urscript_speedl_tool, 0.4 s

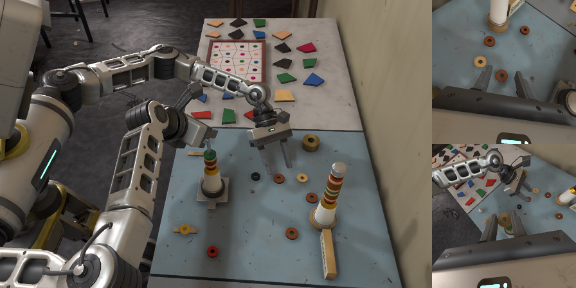R -55 602 594, 45 70 55, 77 0 -63, 28. L 131 801 637, 25 71 -66, -94 0 -35, 49. Base. Camera 848, -4 74 67, 100 5 0

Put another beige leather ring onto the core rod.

speedl(in_tool([-0.006, -0.002, 0.016, 0.00, 0.00, 0.00]), a=5) # right
rq_move(213) # right
speedl(in_tool([0.000, 0.000, 0.000, 0.00, 0.00, 0.00]), a=5) # left
rq_move(142) # left
set_base([0.000, 0.000, 0.000])
